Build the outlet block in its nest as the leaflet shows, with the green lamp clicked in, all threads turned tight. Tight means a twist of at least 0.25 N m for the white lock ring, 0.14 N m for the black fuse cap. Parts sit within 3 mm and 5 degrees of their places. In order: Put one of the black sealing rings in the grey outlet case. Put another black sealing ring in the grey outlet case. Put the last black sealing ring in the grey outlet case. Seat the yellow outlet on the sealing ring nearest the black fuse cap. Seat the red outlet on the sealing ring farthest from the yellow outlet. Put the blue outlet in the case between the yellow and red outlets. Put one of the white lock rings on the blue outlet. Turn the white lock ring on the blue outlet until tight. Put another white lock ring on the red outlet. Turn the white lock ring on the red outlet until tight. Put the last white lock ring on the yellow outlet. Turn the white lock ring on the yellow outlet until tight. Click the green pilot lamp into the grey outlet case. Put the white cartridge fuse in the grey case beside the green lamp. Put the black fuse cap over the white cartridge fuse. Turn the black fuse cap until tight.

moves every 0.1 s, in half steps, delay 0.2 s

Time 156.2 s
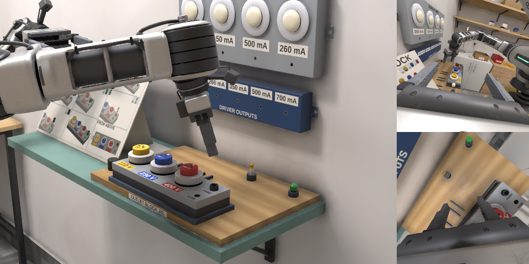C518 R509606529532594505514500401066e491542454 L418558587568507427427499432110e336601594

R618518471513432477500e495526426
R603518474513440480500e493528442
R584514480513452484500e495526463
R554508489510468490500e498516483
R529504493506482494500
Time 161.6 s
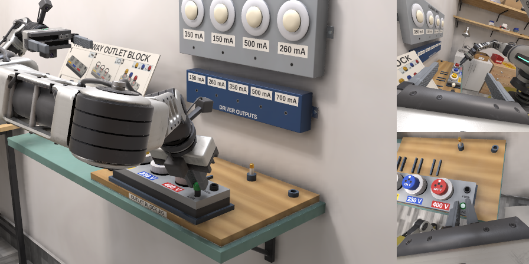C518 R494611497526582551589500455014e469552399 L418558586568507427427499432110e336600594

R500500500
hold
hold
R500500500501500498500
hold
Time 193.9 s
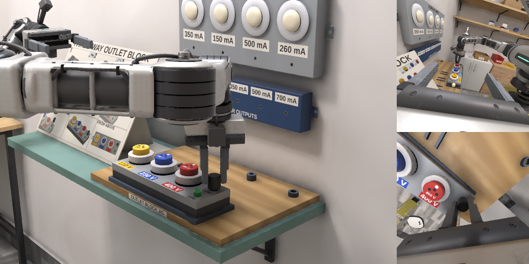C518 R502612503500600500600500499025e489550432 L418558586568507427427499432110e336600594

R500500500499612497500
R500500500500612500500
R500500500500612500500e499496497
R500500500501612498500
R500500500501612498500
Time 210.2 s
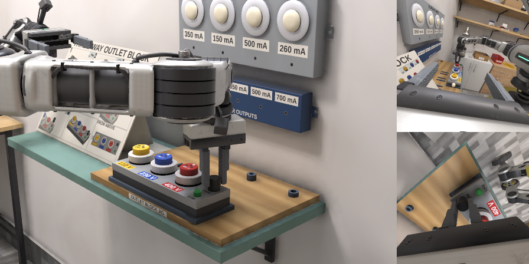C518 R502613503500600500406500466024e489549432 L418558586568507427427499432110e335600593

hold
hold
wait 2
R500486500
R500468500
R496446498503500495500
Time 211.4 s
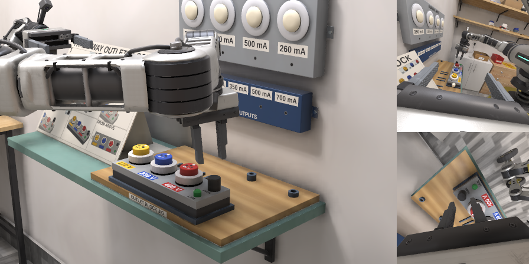C518 R498596501517598509407519468036e485544421 L418558587568507427427499432110e335600593

R476466489517498473500e482520467
R487482495508500486500e495536488 Le503504504
R497494496503500495500e499528497
hold
hold
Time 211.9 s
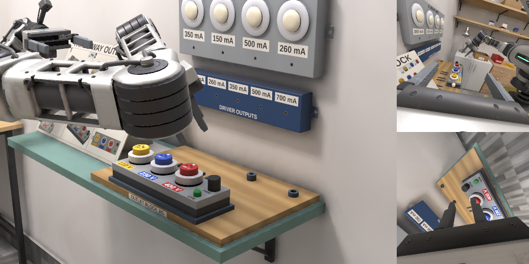C518 R492586497543587525417549474036e480548413 L418559586568507427427499432110e336600594

hold
hold
R500500500
hold
hold
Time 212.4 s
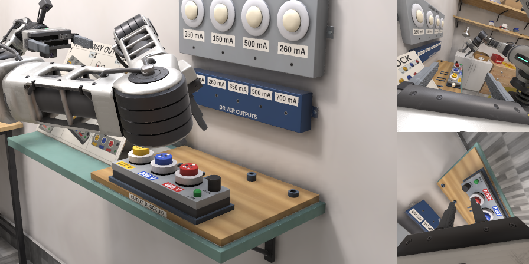C518 R492586497543587525417549474036e480550413 L418558586568507427427499432110e336600594

hold
hold
hold
hold
hold
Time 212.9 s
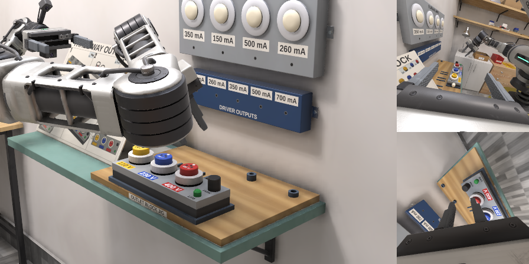C518 R492586497543587525417549473036e480550413 L418558586568507427427499432110e336600594

done
